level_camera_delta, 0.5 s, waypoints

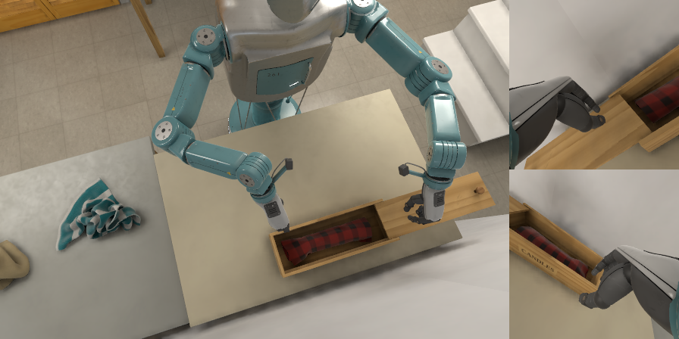R 74 820 85, 17 98 4, 29 -1 -96, 29, tips 15 17 124, 15 77 125, 6 44 75. L 456 829 95, -11 99 -8, -29 5 95, 2, tips 15 -33 124, 16 -58 126, 6 -43 74. Base. Camera 1812, 0 96 27, 100 0 0

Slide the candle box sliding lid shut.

R493499505501500500501t500500500i500500500m500500500 L656503547495500490498t501495499i501505498m500500498 B500500500
